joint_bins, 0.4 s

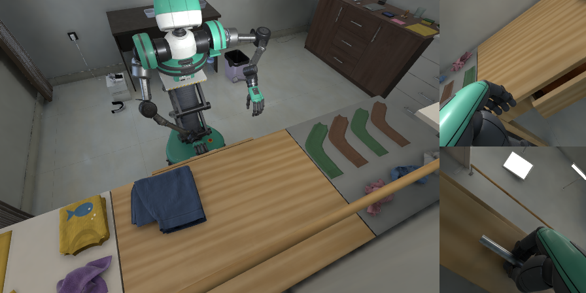R joints 42 19 -98 65 -74 -84 135, 530 -57 708, 93 1 -36, 36 0 93, 0, tips 13 46 121, 22 48 122, 4 50 122, -12 47 120, -27 53 108. L joints 55 84 -57 132 50 -56 59, 461 257 908, 7 -10 -99, -100 0 -7, 56, tips 15 -11 124, 21 -82 126, 4 -82 125, -12 -82 122, -28 -85 109. Torso joints 230. Base. Camera 1197 -286 1738, -55 26 -80, 41 91 1

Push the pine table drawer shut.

130 124 129 118 127 131 132 0 128 128 128 128 128 128 128 128 128 128 128 128 128 128 128 128 128 128 128 128 128 128 150 128 128 128 128 128 128 128 128 128 128 128 128 128 128 128 128 128 128 128
